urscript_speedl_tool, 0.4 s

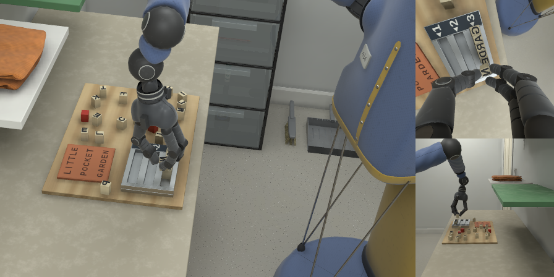R -20 1053 1288, 17 99 -1, 89 -16 -43, 11, tips 0 -18 176, 15 19 178, -15 12 176. Base. Camera 1148, 5 61 79, 100 -9 0

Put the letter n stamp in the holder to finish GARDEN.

speedl(in_tool([-0.009, 0.017, 0.002, -0.02, 0.01, 0.01]), a=5)
rq_move(255)
set_thumb([0.000, 0.000, 0.000])
set_index([0.000, 0.000, 0.000])
set_middle([0.000, 0.000, 0.000])
set_base([0.000, 0.000, 0.000])
